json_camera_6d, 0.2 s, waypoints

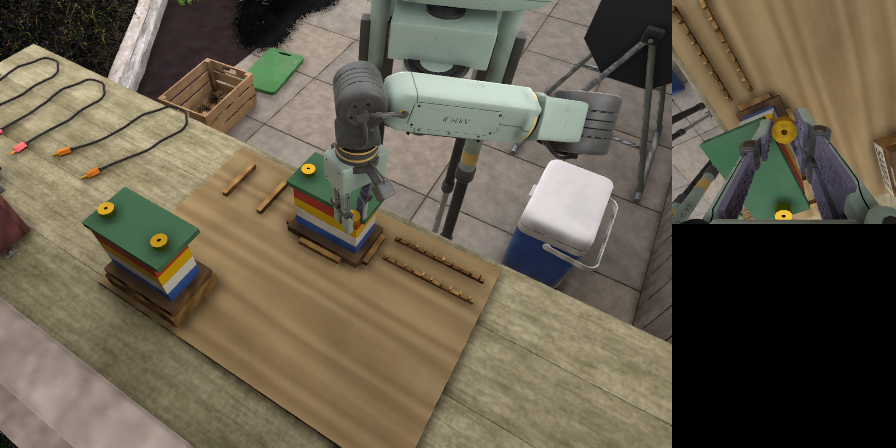R 29 -17 810, -1 62 79, -84 42 -34, 25. Base. Camera 824, 0 -61 -80
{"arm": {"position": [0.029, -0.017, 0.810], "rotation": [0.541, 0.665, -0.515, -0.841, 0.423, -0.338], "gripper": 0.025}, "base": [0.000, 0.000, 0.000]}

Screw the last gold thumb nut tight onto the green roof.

{"arm": {"position": [0.034, -0.052, 0.826], "rotation": [0.813, 0.465, -0.350, -0.582, 0.645, -0.495], "gripper": 0.001}, "base": [0.000, 0.000, 0.000]}
